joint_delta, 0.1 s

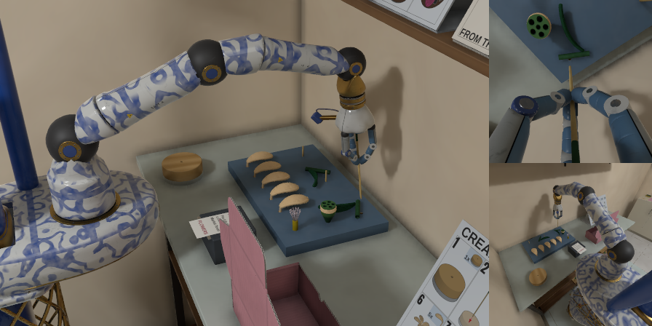R joints 13 58 13 47 -11 68 -27, 712 -91 196, 13 -1 -99, 91 40 11, 0, tips 0 -6 146, 8 4 146, -7 4 146. Torso joints 584. Base. Camera 23 -1288 958, 27 83 -49, 94 -34 -4

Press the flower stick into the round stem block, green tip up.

R516370513712491361479500t500507496i489494493m510495494 B500500500
